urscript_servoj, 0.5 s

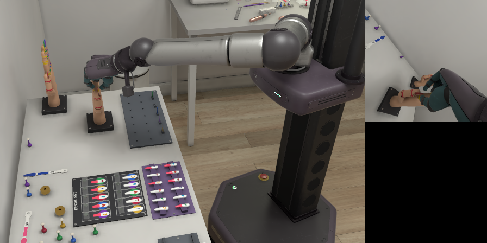R joints -44 73 -79 92 56 24 -18, 645 -154 946, -5 -55 -83, 91 -38 19, 5, tips 15 33 124, 16 61 125, 7 43 74, -10 40 65, -21 39 59. Torso joints 654. Base. Camera 922 966 1629, -37 -72 -58, -90 44 1
servoj([-0.7679, 1.2796, -1.3846, 1.6030, 0.9755, 0.4150, -0.3109])
rq_move(242)
set_thumb([0.015, 0.033, 0.124])
set_index([0.016, 0.061, 0.125])
set_middle([0.007, 0.043, 0.074])
set_ring([-0.010, 0.040, 0.065])
set_little([-0.021, 0.039, 0.059])
set_torso([0.654])
set_base([0.000, 0.000, 0.0000])

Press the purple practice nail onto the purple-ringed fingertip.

servoj([-0.7743, 1.0337, -1.2519, 1.7687, 1.0212, 0.2633, -0.5172])
rq_move(244)
set_index([0.015, 0.062, 0.125])
set_middle([0.007, 0.044, 0.074])
